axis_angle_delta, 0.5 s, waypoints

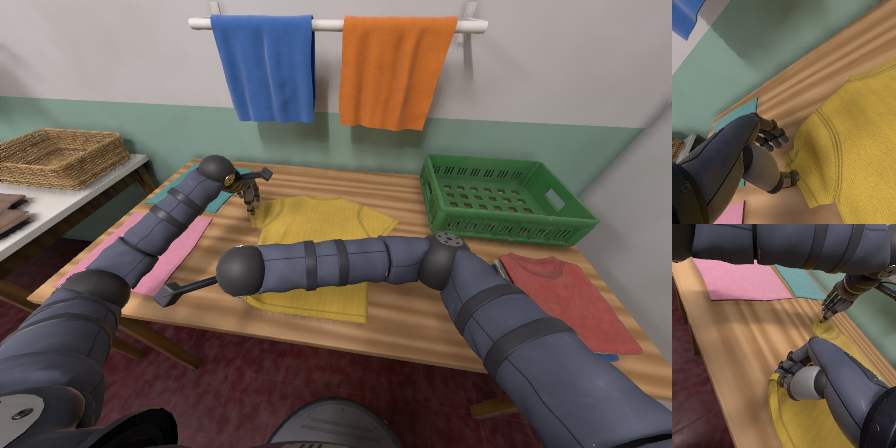R 359 257 40, -4 10 -99, 82 57 2, 0, tips 14 50 121, 22 58 127, 4 51 124, -12 48 122, -28 49 109. L 643 349 39, 3 1 -100, -97 -23 -3, 44, tips 15 -17 125, 21 -77 126, 4 -76 125, -13 -77 122, -28 -78 110. Base. Head 8 45. Camera 131 11 503, 70 10 -71, 14 -99 0

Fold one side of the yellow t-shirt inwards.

right thumb: 0.3 0.8 -0.3; index: -0.2 -1.4 -0.5; middle: 0.0 -0.3 -0.2; ring: 0.0 0.0 -0.1; little: 0.0 0.0 0.0
left position: -0.1 0.0 -1.9; gripper: 4.4; thumb: 0.0 0.0 0.0; index: 0.0 0.0 0.0; middle: 0.0 0.0 0.0; ring: 0.0 0.0 0.0; little: 0.0 0.1 0.0
base: 0.0 0.0 0.0
